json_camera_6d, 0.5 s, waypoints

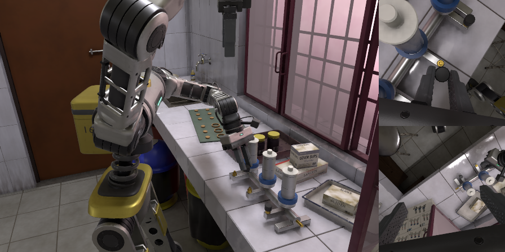R 85 -176 674, 4 92 40, 6 -40 91, 110. L 191 133 1040, 31 95 5, -76 28 -58, 21. Base. Camera 1506, -4 -92 -40
{"right": {"position": [0.085, -0.176, 0.674], "rotation": [-0.997, 0.008, 0.074, 0.064, -0.400, 0.914], "gripper": 0.110}, "left": {"position": [0.191, 0.133, 1.040], "rotation": [0.570, -0.140, -0.810, -0.761, 0.281, -0.585], "gripper": 0.021}, "base": [0.000, 0.000, 0.000]}

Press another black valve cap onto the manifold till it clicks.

{"right": {"position": [0.085, -0.176, 0.675], "rotation": [-0.997, 0.008, 0.074, 0.064, -0.400, 0.914], "gripper": 0.110}, "left": {"position": [0.192, 0.170, 1.054], "rotation": [0.569, -0.145, -0.809, -0.761, 0.279, -0.586], "gripper": 0.010}, "base": [0.000, 0.000, 0.000]}
